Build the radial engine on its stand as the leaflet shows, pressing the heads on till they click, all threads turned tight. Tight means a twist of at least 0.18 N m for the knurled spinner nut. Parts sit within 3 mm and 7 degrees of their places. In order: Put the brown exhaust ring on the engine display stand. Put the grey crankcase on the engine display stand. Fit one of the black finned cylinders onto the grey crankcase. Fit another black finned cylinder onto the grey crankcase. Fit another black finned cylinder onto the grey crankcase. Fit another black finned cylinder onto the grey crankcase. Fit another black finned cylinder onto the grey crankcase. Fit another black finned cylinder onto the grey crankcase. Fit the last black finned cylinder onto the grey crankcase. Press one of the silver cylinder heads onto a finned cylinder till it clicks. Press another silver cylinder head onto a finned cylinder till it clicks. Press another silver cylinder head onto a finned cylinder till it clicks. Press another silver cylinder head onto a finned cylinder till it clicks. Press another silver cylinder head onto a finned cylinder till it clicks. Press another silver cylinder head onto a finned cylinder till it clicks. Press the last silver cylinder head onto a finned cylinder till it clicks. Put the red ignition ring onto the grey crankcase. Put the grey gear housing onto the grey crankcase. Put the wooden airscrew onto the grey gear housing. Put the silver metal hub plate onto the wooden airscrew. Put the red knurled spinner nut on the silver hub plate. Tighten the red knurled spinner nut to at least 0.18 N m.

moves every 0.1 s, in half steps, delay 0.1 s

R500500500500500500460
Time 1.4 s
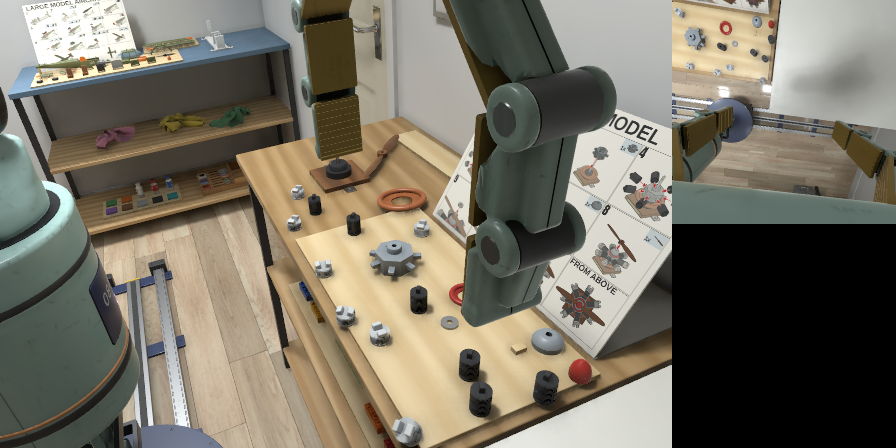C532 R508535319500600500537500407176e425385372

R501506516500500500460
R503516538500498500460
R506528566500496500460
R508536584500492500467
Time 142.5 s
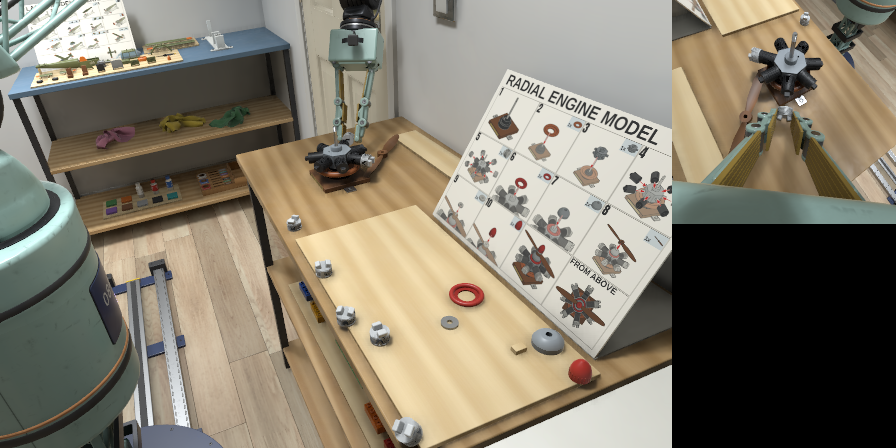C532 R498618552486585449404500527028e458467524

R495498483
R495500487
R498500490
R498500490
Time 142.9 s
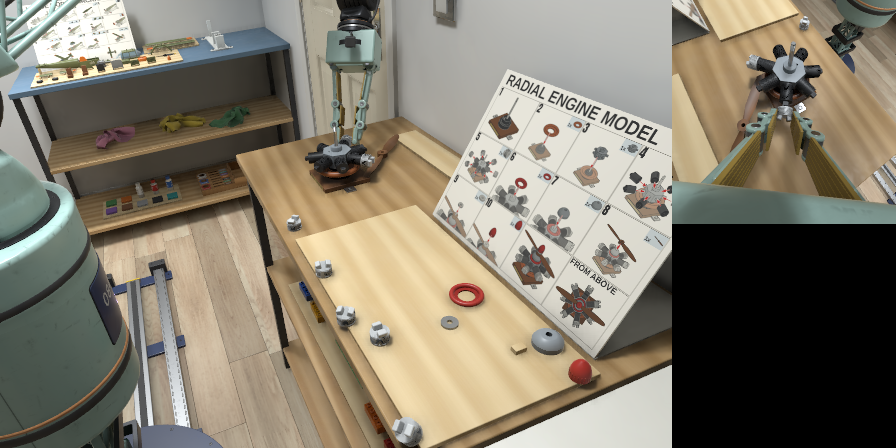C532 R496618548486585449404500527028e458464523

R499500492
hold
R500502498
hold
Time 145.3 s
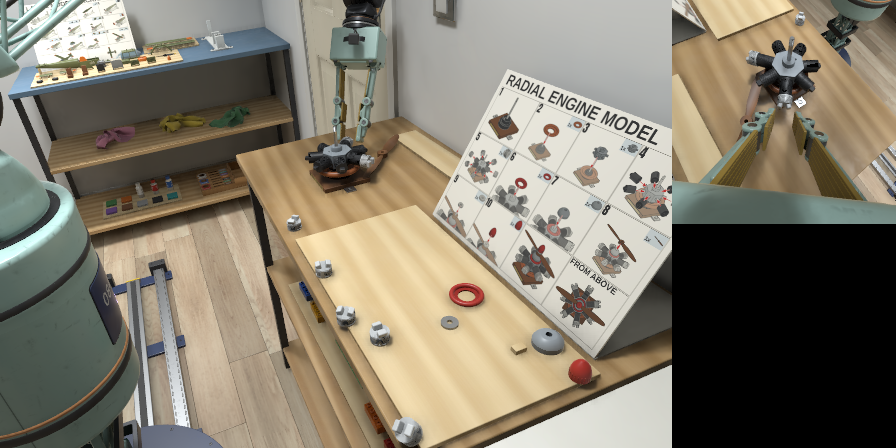C532 R498617552483585451405500532036e460466523

hold
R500500500502500500474
hold
hold
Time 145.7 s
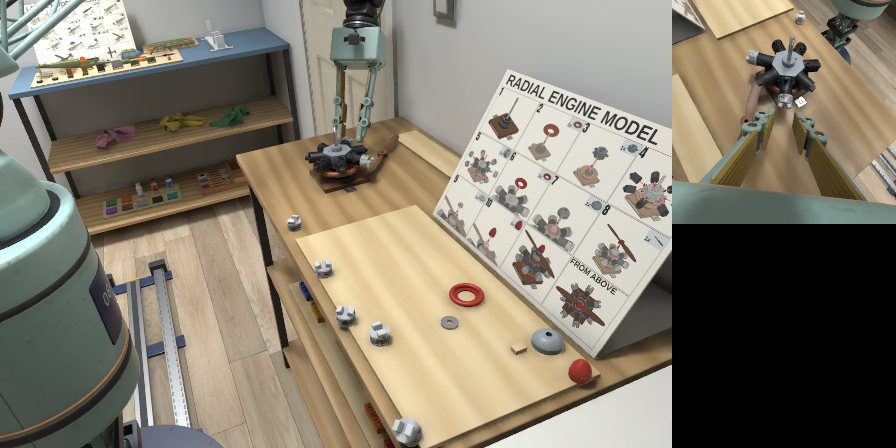C532 R498617551484586452405500532029e460466523

hold
hold
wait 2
R502500498
R501502494
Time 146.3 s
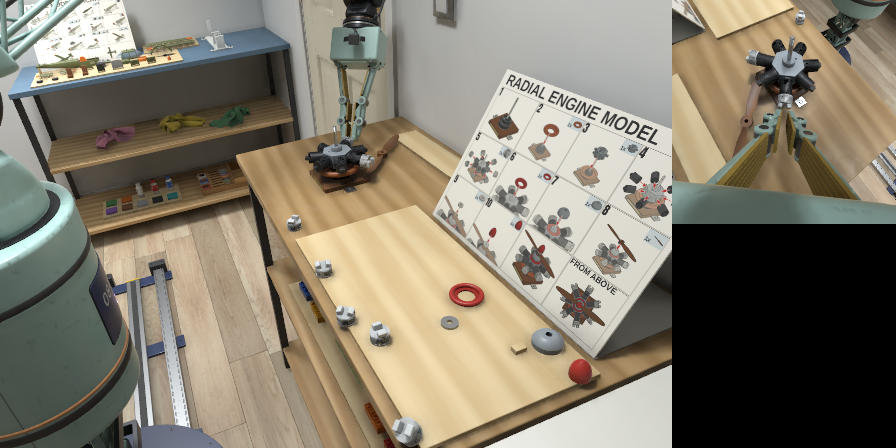C532 R498617551484586452405500532010e460465522

R500502492
R500500492
R500496492
R500496490
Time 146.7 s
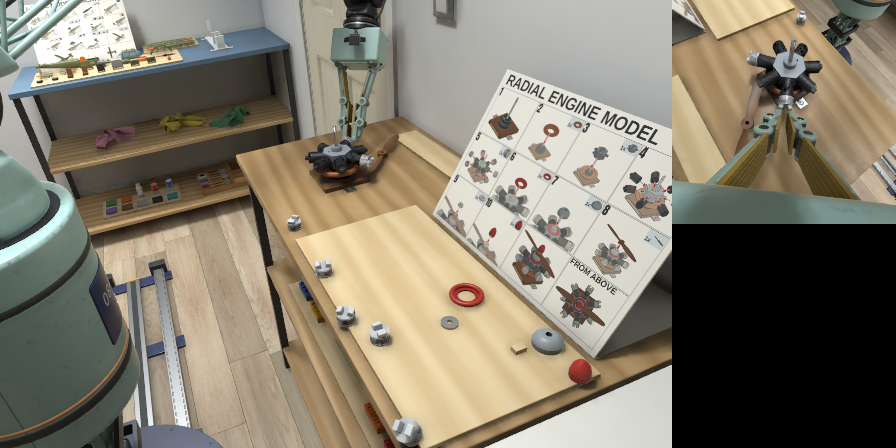C532 R499617550484586452405500532010e460465522

R500498490
hold
hold
R496502489
R495502485
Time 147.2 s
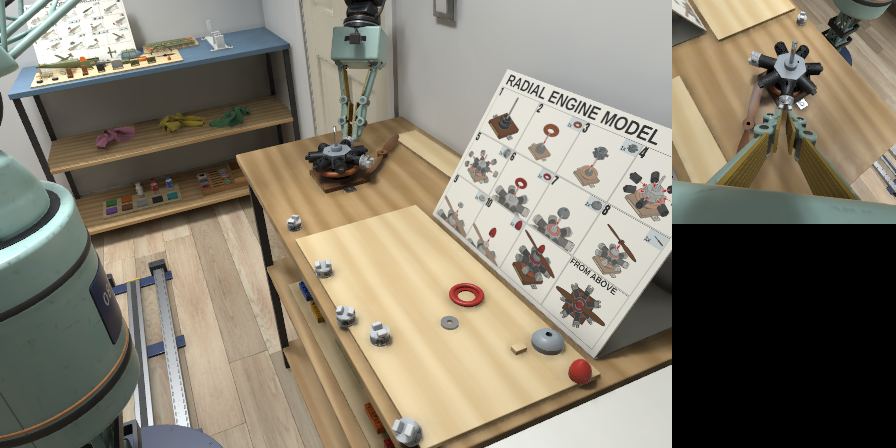C532 R499617550484586452405500532010e460464521

R495502483
R495502483
R493502483
hold
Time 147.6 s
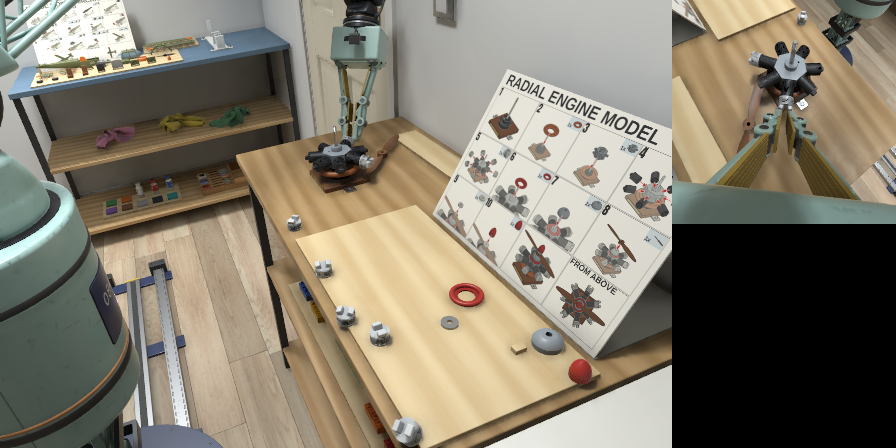C532 R499617549484587453405500532010e460462521

hold
R496502491498500500500
R499502496500500500500
R500500498
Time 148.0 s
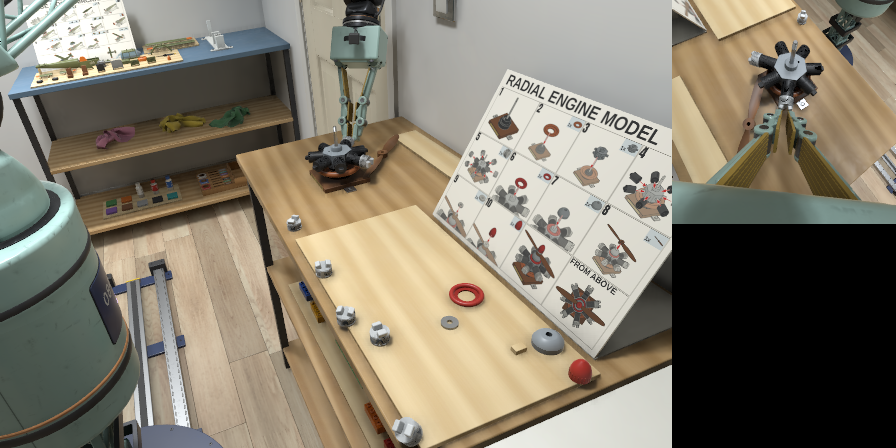C532 R499617550485587454405500532010e460462520

hold
hold
R506482511498500500526
R518464519500500500500
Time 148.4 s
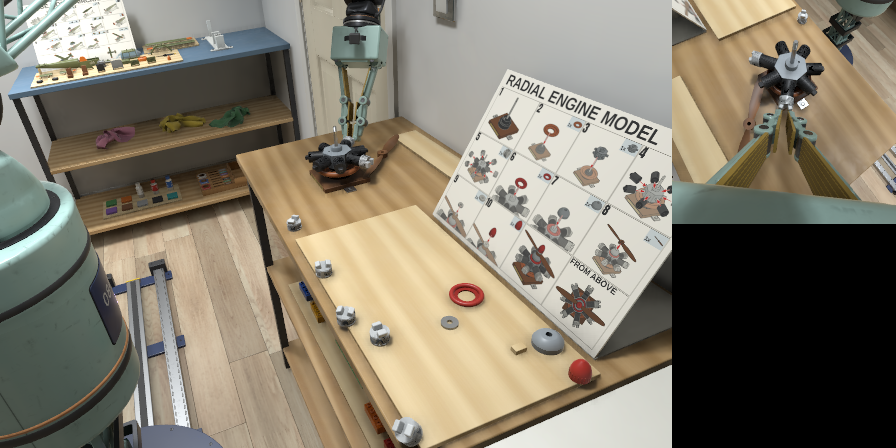C532 R500616550484587453405500532010e460462520

R535454491506498499500
R545458447512496500500
R540466411522494500500
R528476397530492498500
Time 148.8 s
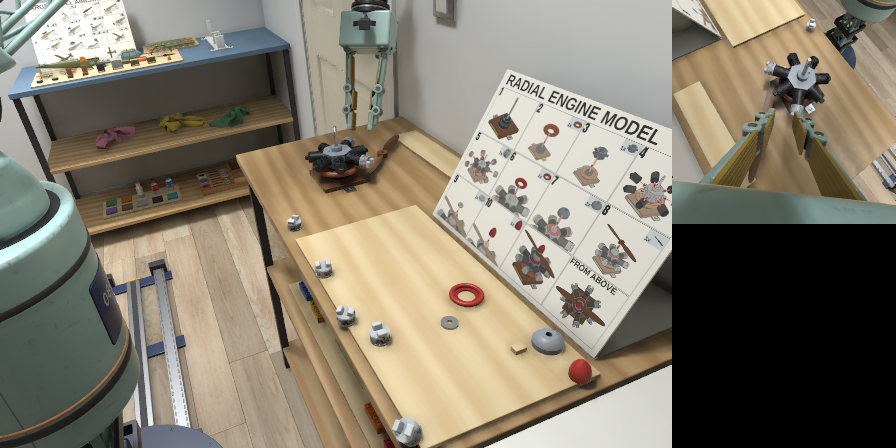C532 R508607542486591461404498530036e463450510

R514482388534490496500
R506484389536488495500
R499488388534488498500
R498490391532490498500
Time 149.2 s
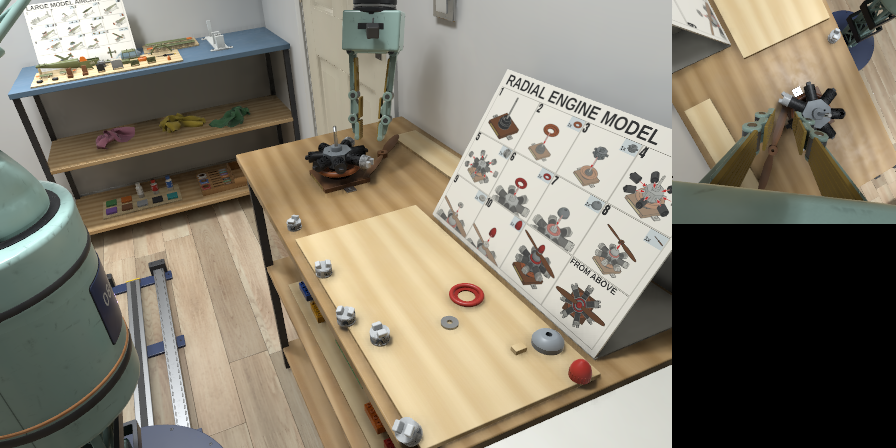C532 R509604518491598484402494520036e463427485

R495494399530492498500
R493494408528492499500
R493496418524492500500
R492498426520492500500
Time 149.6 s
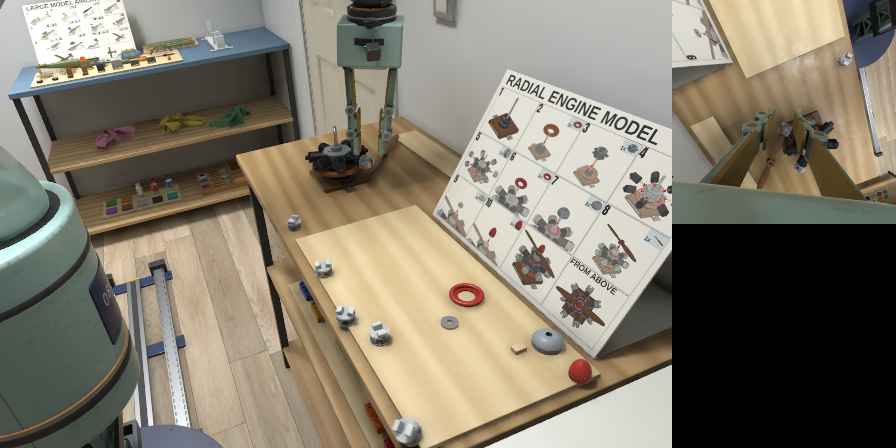C532 R508603498494600506401493512036e465416463

R492500434518494501500
R493500438516494501500
R491500443516494499500
R490500445516494499500
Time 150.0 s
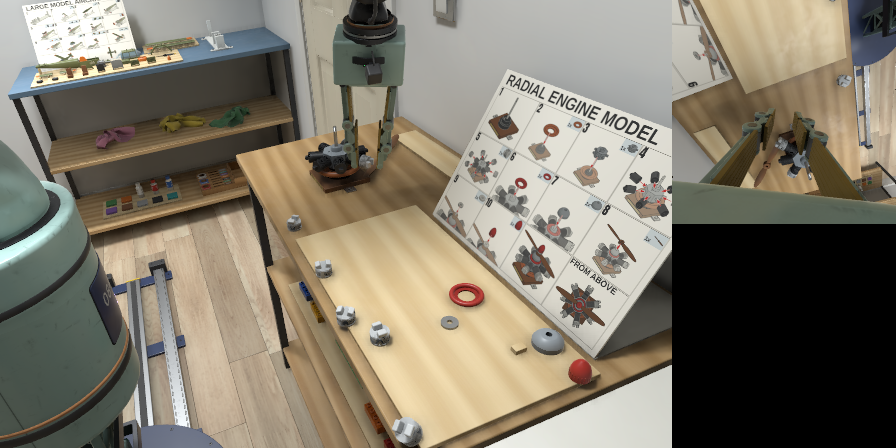C532 R506603486494598517401492508036e468413452

R490502445516494499500
R490502445516494501500
R487502441518492501500
R486502437518492501500
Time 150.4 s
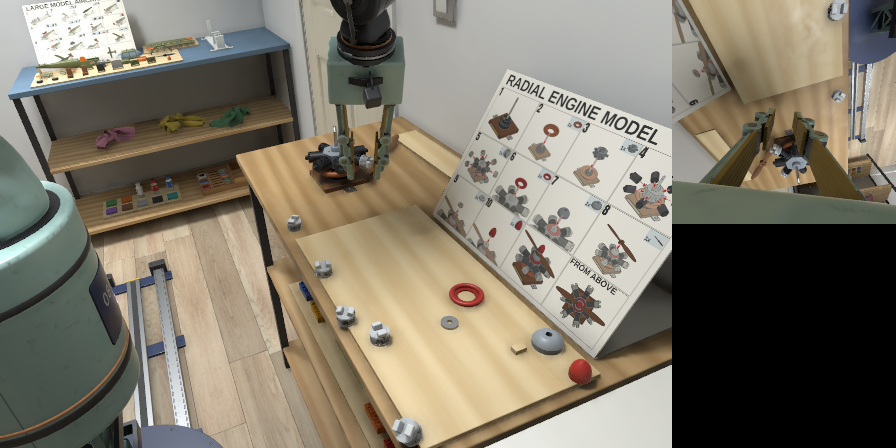C532 R504603472494595531400493502036e473412435

R483502432520492500500
R482504426524492498500
R479506422524492498500
R477506423524492500500
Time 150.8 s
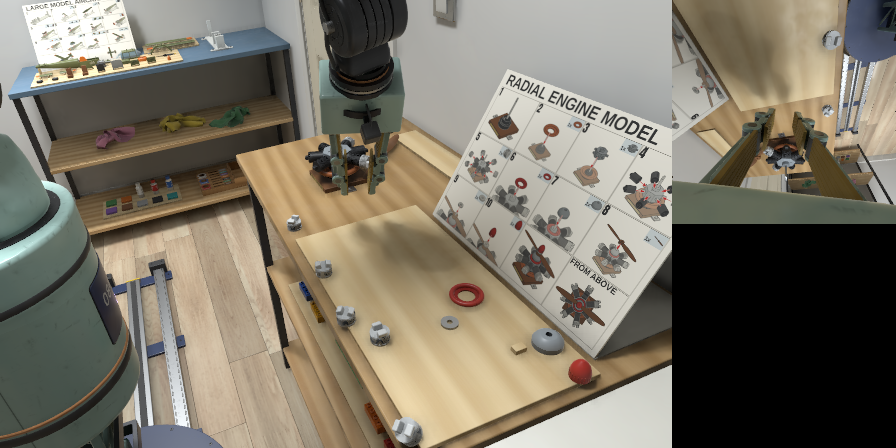C532 R500604457494588546400495496036e480414416

R476506425524492500500
R473508424524492500500
R472510424522492500500
R469512422522490500500
